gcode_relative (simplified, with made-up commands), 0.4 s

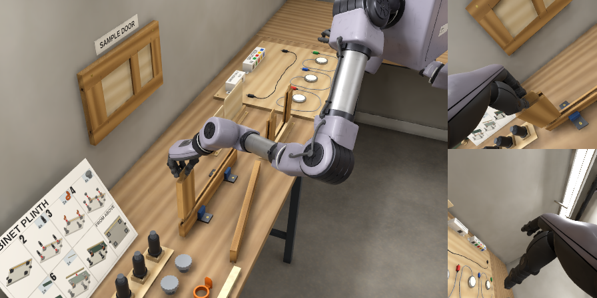R 391 -295 1224, 57 -59 -57, 76 12 64, 96, tips 15 -12 123, 26 105 124, 5 106 125, -16 106 122, -40 102 103. L 376 476 1110, 10 3 -99, -96 -26 -10, 0, tips 15 -39 125, 21 -54 127, 5 -53 125, -11 -53 121, -28 -49 109. Base. Camera -459 1209 2010, 55 -59 -60, -73 -68 1

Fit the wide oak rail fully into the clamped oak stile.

T2 G91 G1 X-0.3 Y0.5 Z-5.0
